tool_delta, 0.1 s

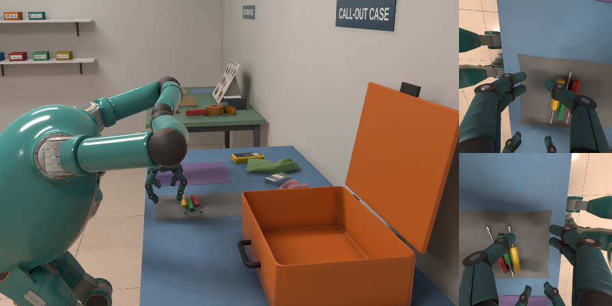R -202 552 1471, 0 100 -1, -99 0 -14, 54, tips 0 -42 146, 12 30 147, -12 30 147. L -220 557 1621, 0 100 0, 99 0 15, 30, tips 0 24 146, 12 -23 147, -12 -23 146. Base. Camera 1419, 0 27 96, 100 1 0

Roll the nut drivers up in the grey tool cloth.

R500501504500500500486t500512500i500494500m500494500 L500499503500500500499t500500500i500500500m500500500
